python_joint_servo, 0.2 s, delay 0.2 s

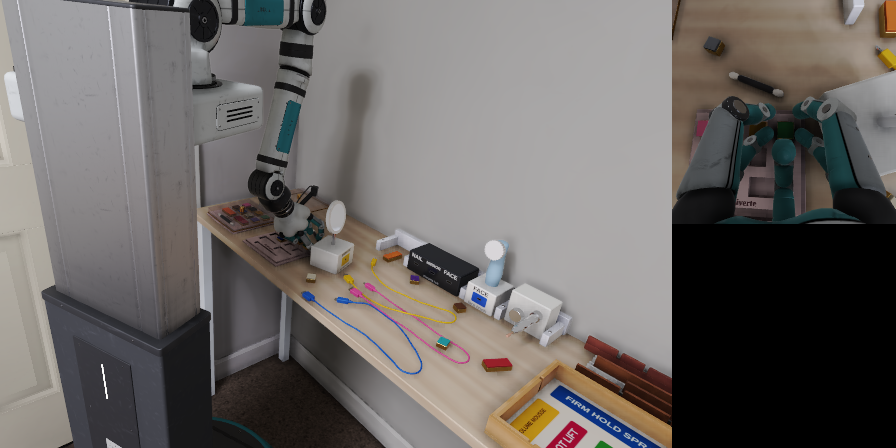R joints 4 79 121 9 -58 155, 461 -63 35, 59 -18 -79, -80 -29 -53, 33, tips 0 -30 147, 29 -10 147, 13 18 145, 12 -17 93, -20 -8 146. Torso joints 929. Base. Camera -567 -613 625, 83 38 -42, 45 -89 9
arm.servo_j([0.072, 1.375, 2.116, 0.163, -1.007, 2.697])
arm.gripper.move(0.033)
arm.move_thumb(0.000, -0.030, 0.147)
arm.move_index(0.029, -0.010, 0.147)
arm.move_middle(0.013, 0.018, 0.145)
arm.move_ring(0.012, -0.017, 0.093)
arm.move_little(-0.020, -0.008, 0.146)
torso.move(0.929)
base.move(0.000, 0.000, 0.000)

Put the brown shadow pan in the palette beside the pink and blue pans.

arm.servo_j([0.082, 1.246, 2.169, 0.129, -0.900, 2.682])
arm.move_thumb(0.000, -0.031, 0.147)
arm.move_middle(0.013, 0.018, 0.146)
arm.move_ring(0.012, -0.017, 0.094)
arm.move_little(-0.020, -0.007, 0.146)
